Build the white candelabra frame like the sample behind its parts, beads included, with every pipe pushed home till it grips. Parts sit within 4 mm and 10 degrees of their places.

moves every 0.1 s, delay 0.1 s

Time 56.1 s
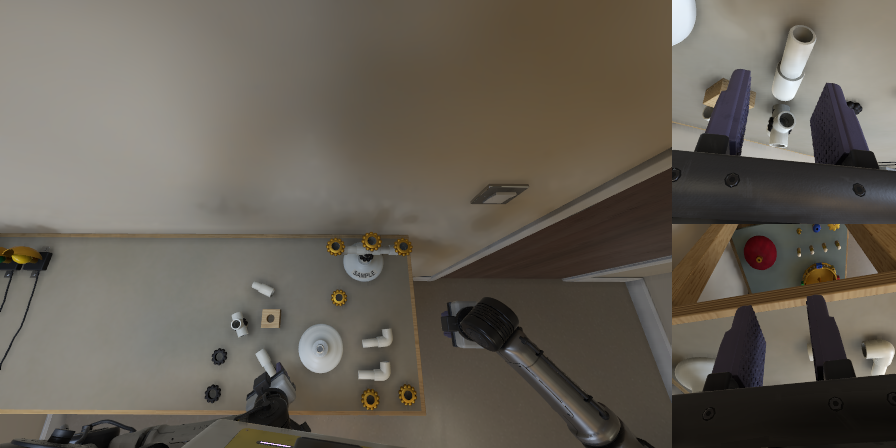C569 R575680256500600500500500400033e627629193 L463691226478592532418500443046e393644199 E507569

hold
L496501504
L491502508
L487504510
L487506511
L489510510
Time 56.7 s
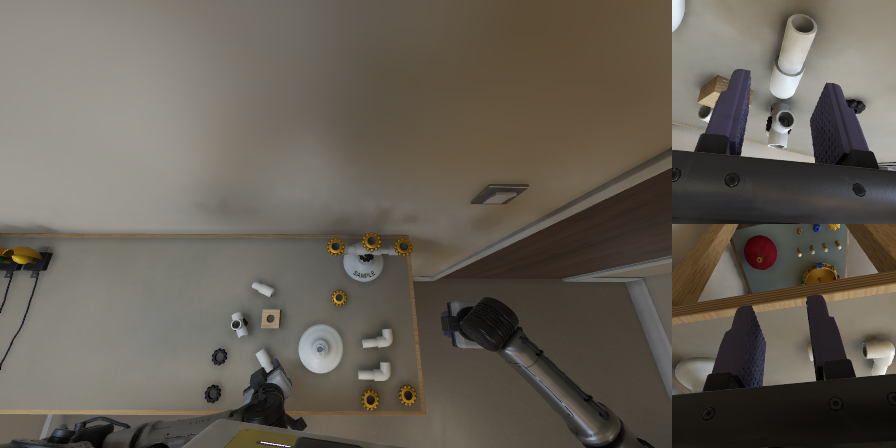C569 R575680256500600500500500400033e627629193 L460692228478592532417500444046e390643200 E507569

L491513509
L493516508
L495516507e496499508
L496515506
L497513505
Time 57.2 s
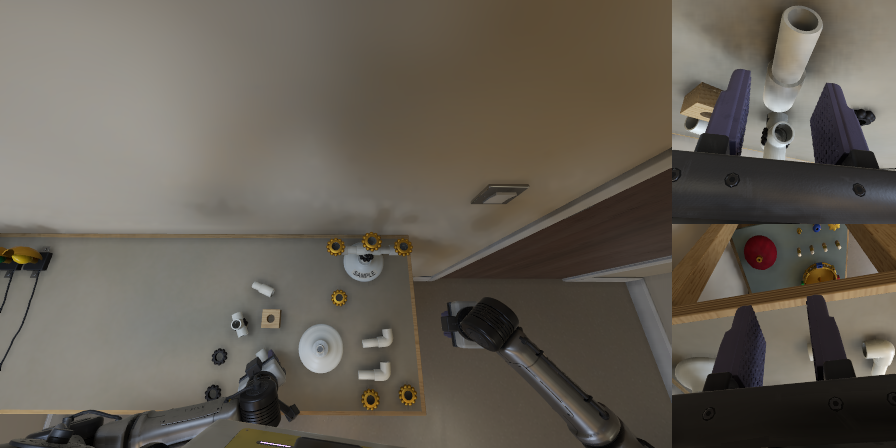C569 R575680256500600500500500400033e627629193 L456698233478592532417500444046e387641203 E507569

L498510502
L499507502
hold
hold
hold
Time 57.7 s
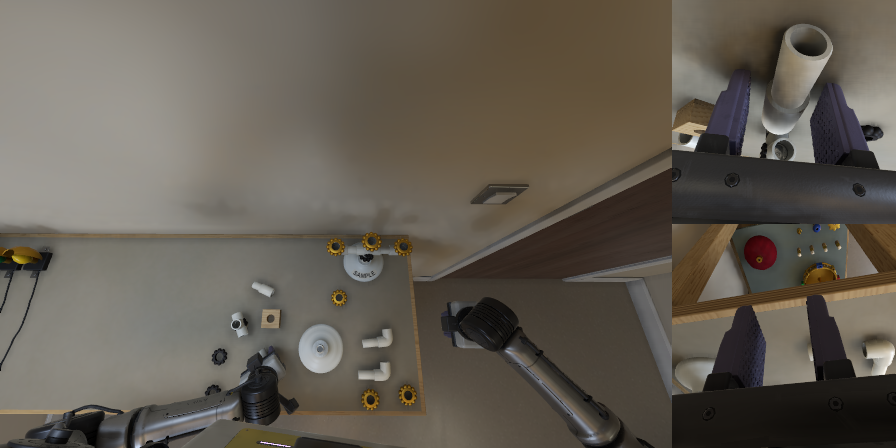C569 R575680256500600500500500400033e627629193 L455703235478592532417500444046e387642205 E507569

L500500500500501499460
L500500500500501499460
L499500500500500500460
hold
hold
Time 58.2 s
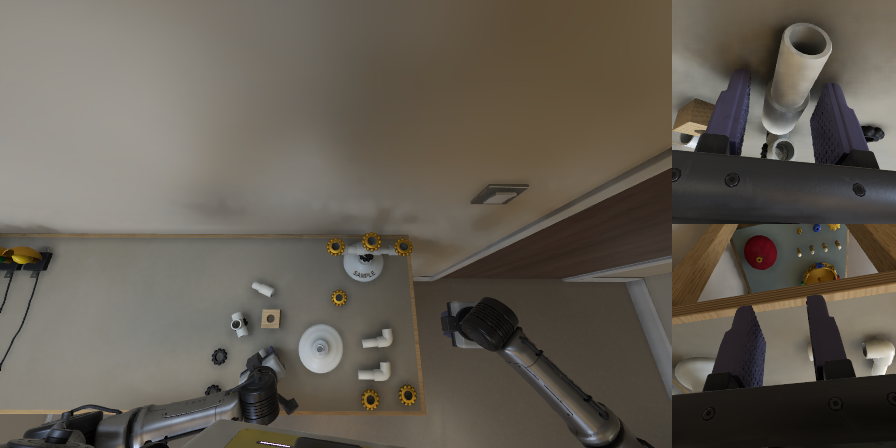C569 R575680256500600500500500400033e627629193 L455703235479592532417500444044e386641205 E507569

L500500500500500500460
hold
hold
L500499500
L500491500
L502483500498499498500
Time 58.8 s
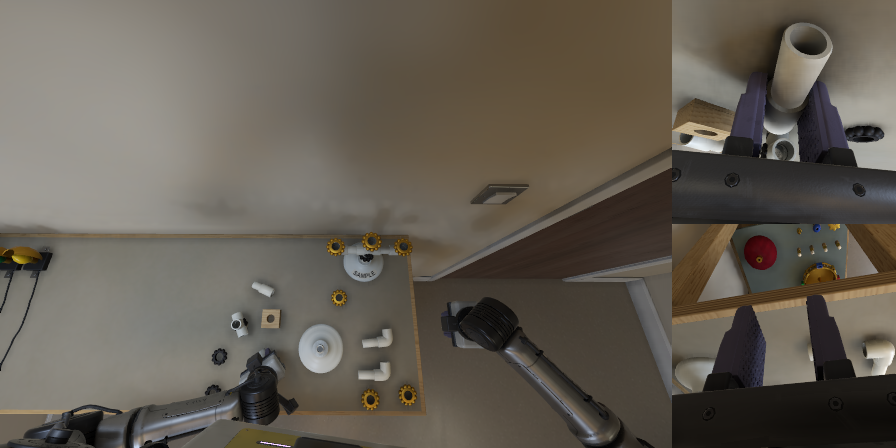C569 R575680256500600500500500400033e627629193 L455703235479592532417500444026e386641205 E507569

L511476501491497490500
L520473502482495481500e492496511
L526475502477493475500e490495516
L528479502475492472500
L530482502474492472500
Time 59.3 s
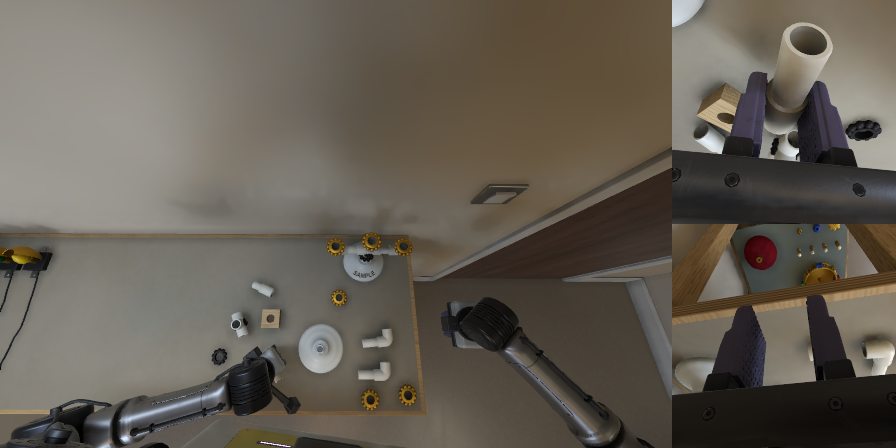C569 R575680256500600500500500400033e627629193 L461692235499599511422506438026e383640208 E507569

L531483503473492471500
L533485505473492471500
L533487506473492471500
L535489506473492470500
L534490507473491470500
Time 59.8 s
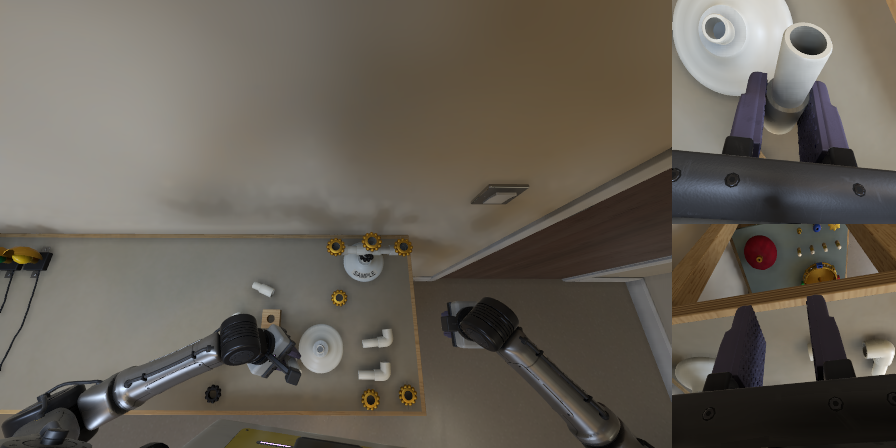C569 R575680256500600500500500400033e627629193 L477683237548582470436509424026e382639215 E507569

L533494508474491472500
L530498508476492475500
L522503506483495482500
L513505503491497490500
L505504501
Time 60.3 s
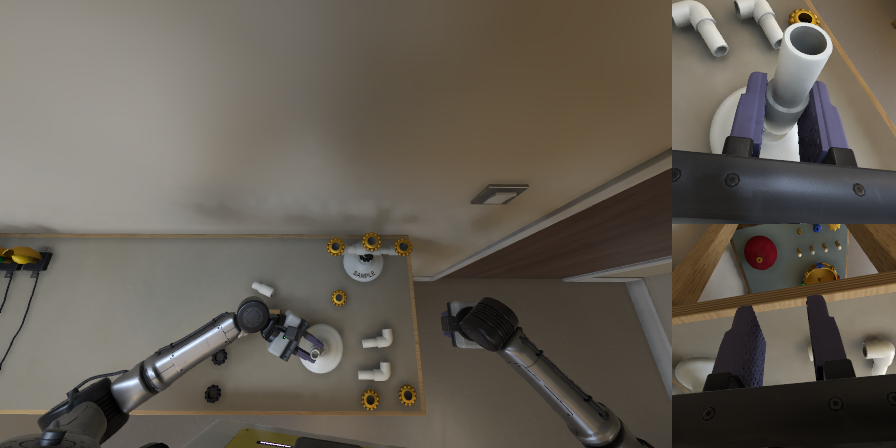C569 R575680256500600500500500400033e627629193 L493681240581535453449501414026e391646215 E507569

hold
hold
hold
L499502499
L499503499
L500505499
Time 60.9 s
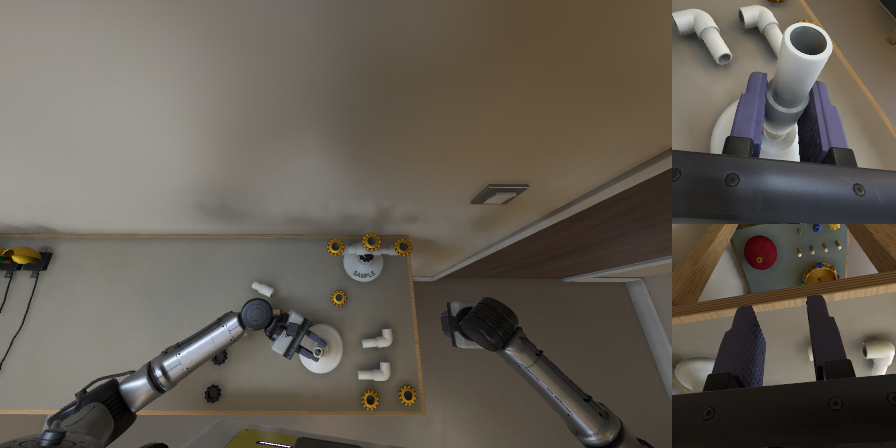C569 R575680256500600500500500400033e627629193 L494682240582532453450500413026e393647215 E507569

L500505500
L500505500
L500505500
L500506500
L500508500
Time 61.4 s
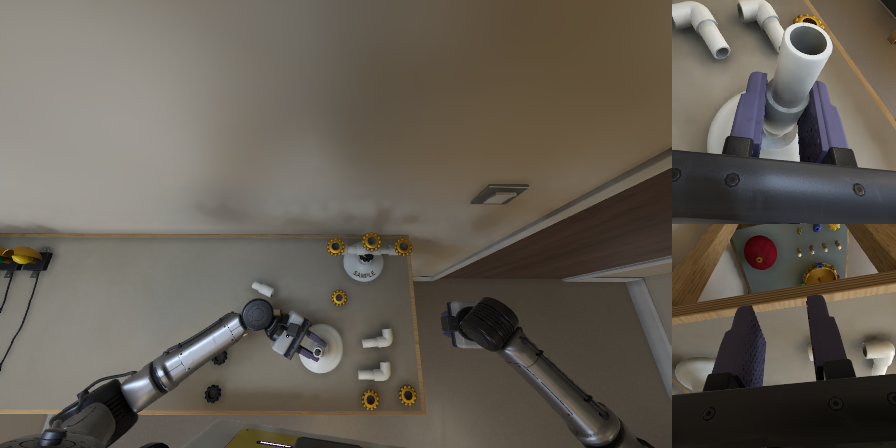C569 R575680256500600500500500400033e627629193 L494685240582532453450500413026e394647215 E507569

L500510500
L500511500
L499512499500500501500
L499512499500500502500
L498514498501500504500
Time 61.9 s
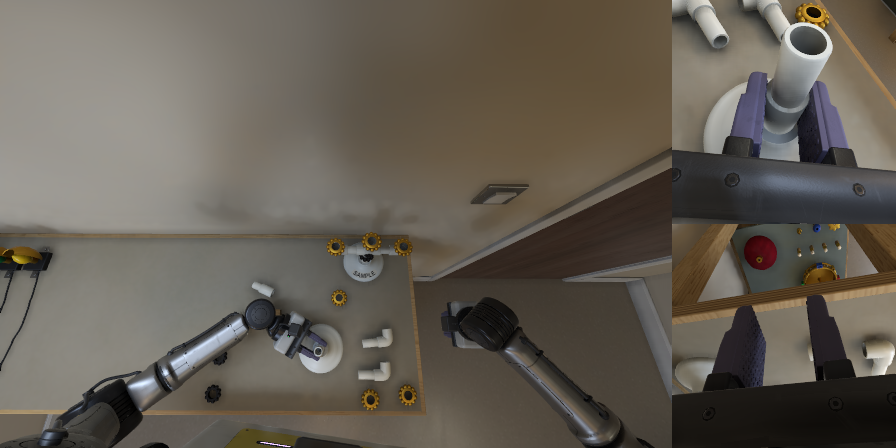C569 R575680256500600500500500400033e627629193 L494689240582531453450500413026e395648215 E507569

L497516498
L497516498502500504500
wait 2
L497515498
L498511498501500503500
L499506499501500502500
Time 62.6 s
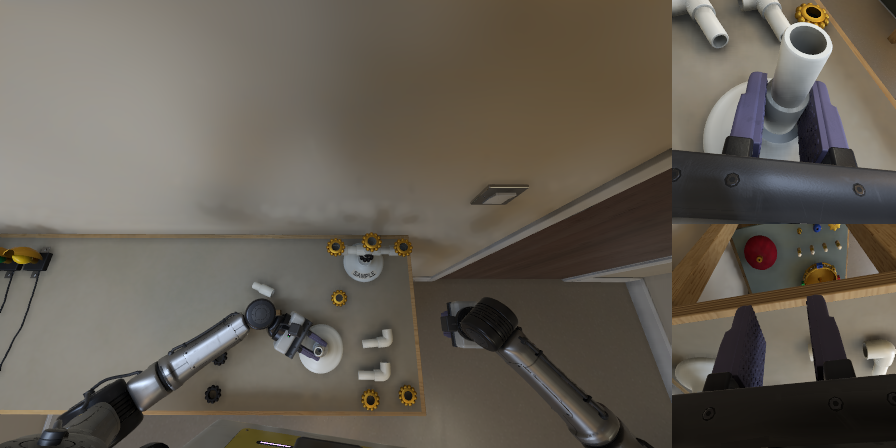C569 R575681256500600500500500400033e627629193 L494690240582531453450500413026e395648215 E507569

L499503499
L500500500500500501500
L500499500
hold
hold
hold
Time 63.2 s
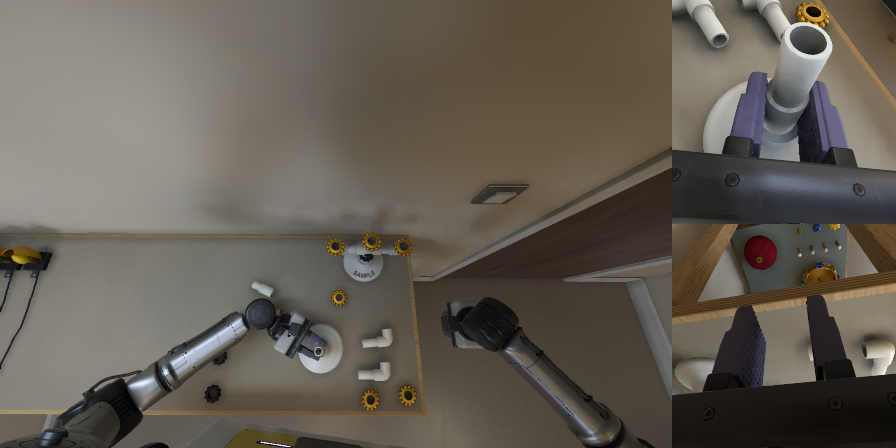C569 R575680256500600500500500400033e627629193 L494689240582532453450500413026e395648215 E507569

L500499500500500500534
hold
hold
hold
hold
hold
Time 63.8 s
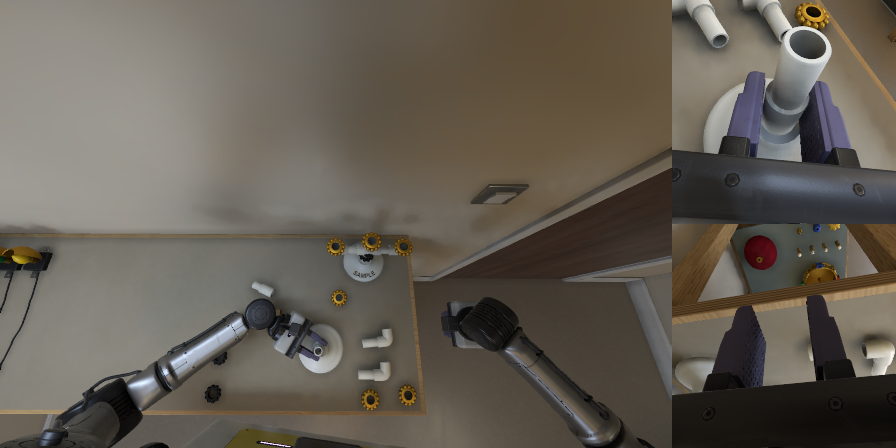C569 R575680256500600500500500400033e627629193 L494689240582532453450500413033e395648215 E507569

hold
hold
hold
hold
L496499502
L490496506
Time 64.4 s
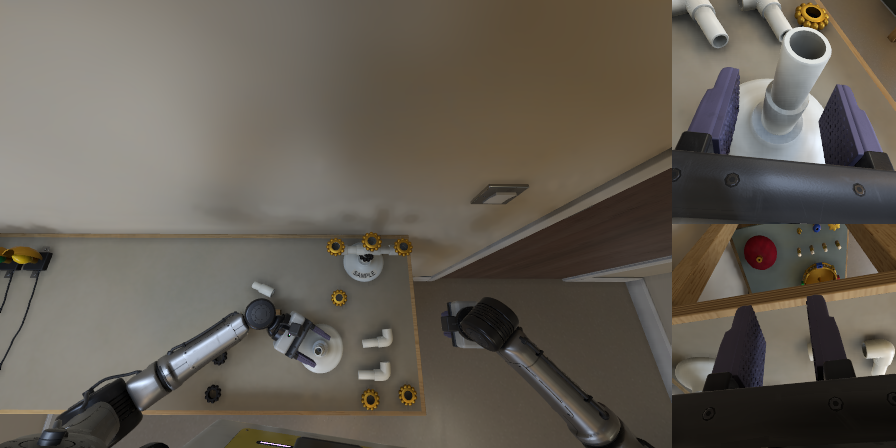C569 R575680256500600500500500400033e627629193 L494689240582532453450500413060e395648215 E507569

L480494509501501500500
L470493511503502501500
L459495507509507506500
L450499498518514512500
L445503490525519517500
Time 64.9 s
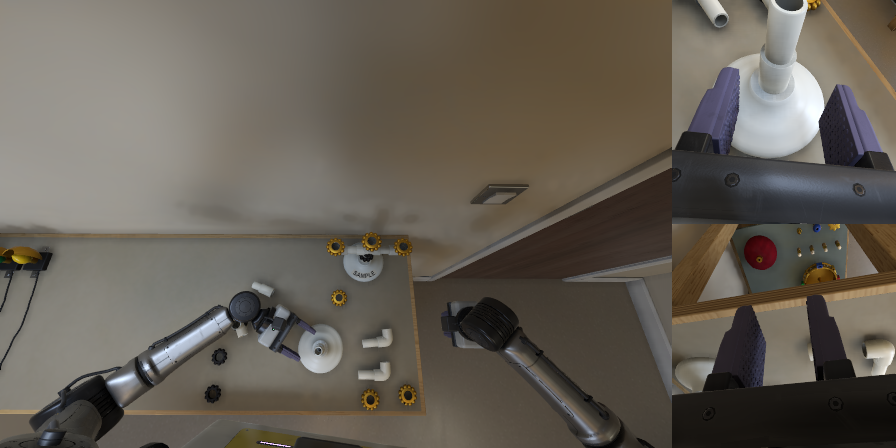C569 R575680256500600500500500400033e627629193 L482687244579537451447503416060e386642217 E507569

L445505486528521519500
L446506484529521519500e466465499
L447505485528521519500
L447505485528521519500
L447504487528521519500
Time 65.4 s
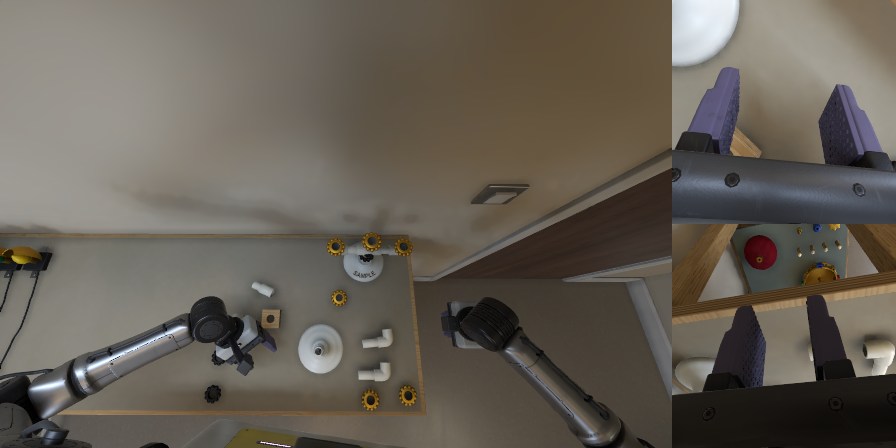C569 R575680256500600500500500400033e627629193 L454688237542580458418515445060e367624219 E507569

L447505488528521519500
L449505489527520518500
L457506491522516515500
L470508494514511509500
L483508498507505505500
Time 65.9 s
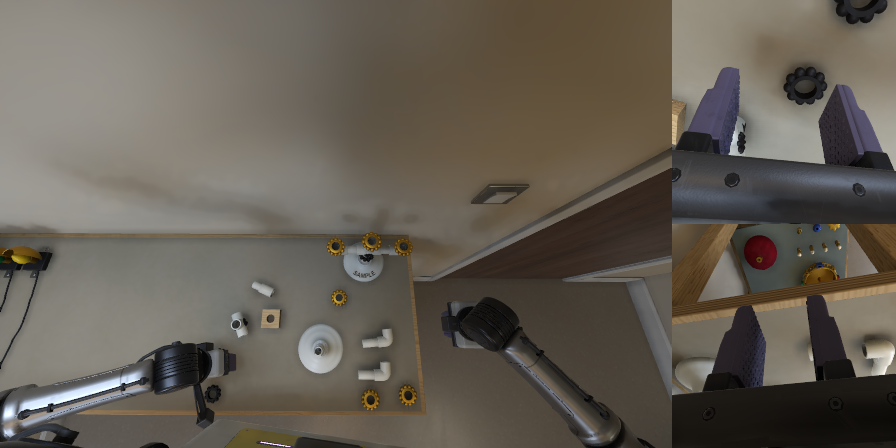C569 R575680256500600500500500400033e627629193 L428691231504600493402503482060e357606215 E507569

L492506500503502502500
hold
hold
hold
L500503503
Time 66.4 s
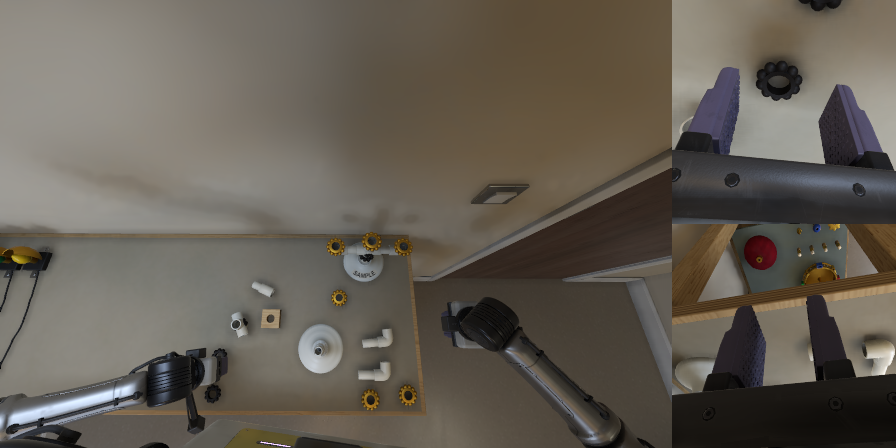C569 R575680256500600500500500400033e627629193 L424693231500600500401500487060e356604214 E507569

L500507507
L500511510
L500514510500499500500
L500515508
L499515505
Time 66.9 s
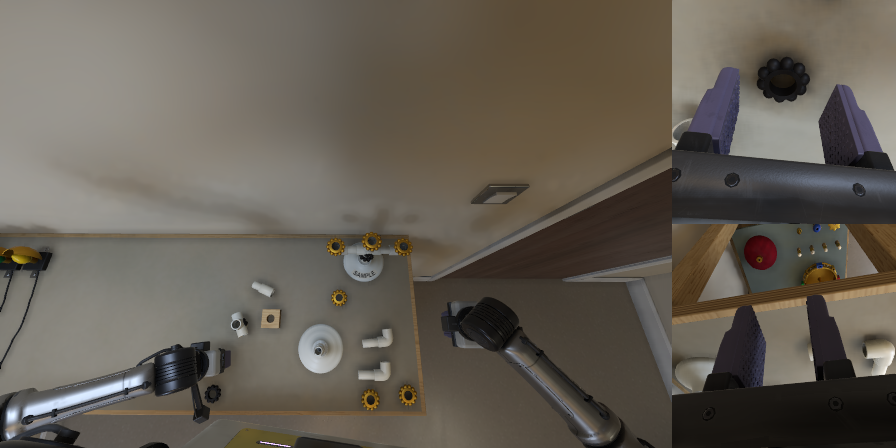C569 R575680256500600500500500400033e627629193 L424698234500600500401500486060e357608214 E507569

L499514503
L500513501
L500510500
L500507500
hold
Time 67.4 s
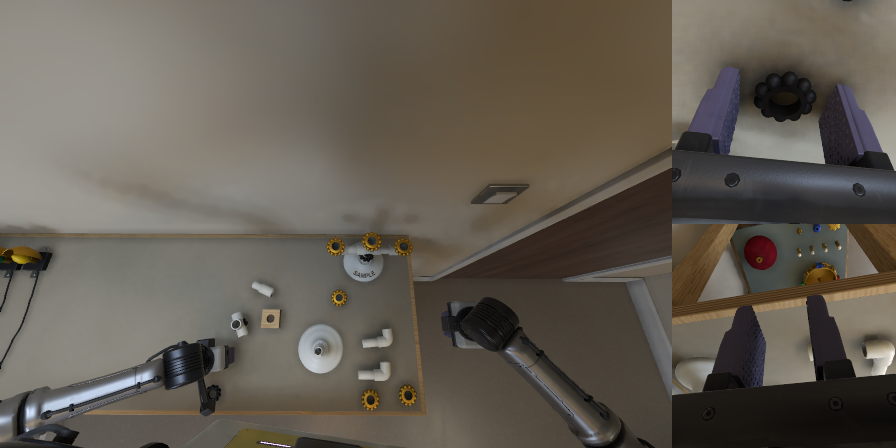C569 R575680256500600500500500400033e627629193 L423704235500600500401500486060e360612213 E507569

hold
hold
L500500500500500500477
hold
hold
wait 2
